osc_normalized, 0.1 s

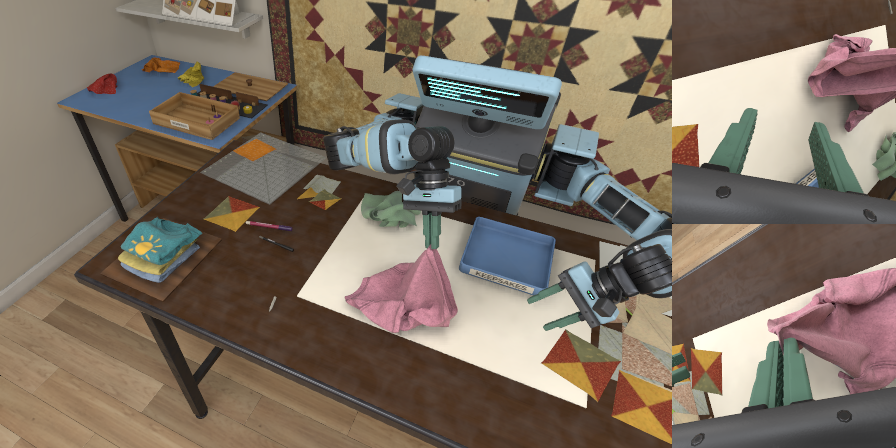R 585 20 234, 42 27 -87, -4 -95 -32, 3. L 597 269 157, 18 -62 -77, -47 -74 48, 49. Base. Camera 1265 152 900, -65 -35 -68, -46 89 -1

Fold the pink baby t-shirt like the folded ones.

[-0.004, -0.036, 0.063, -0.031, -0.060, 0.073, 0.89, 0.000, 0.000, 0.000, 0.000, 0.000, 0.000, 0.11, 0.000, 0.000, 0.000]
